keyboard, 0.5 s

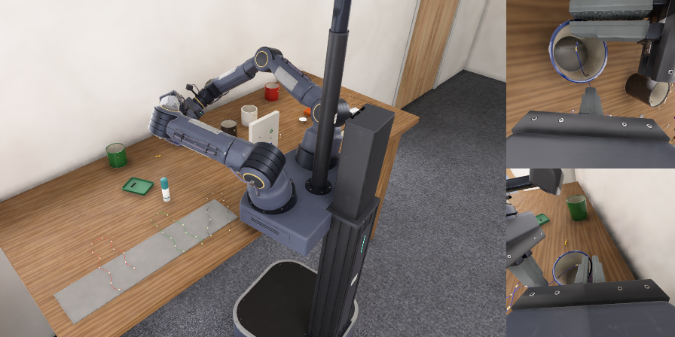R -324 932 1545, -72 53 -45, -53 0 85, 6. L -249 958 1472, 27 92 28, 81 -37 46, 0. Base. Camera 1011, 1 61 80, 100 -1 0

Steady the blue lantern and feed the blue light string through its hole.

R> x1 L> a6 r14 w6
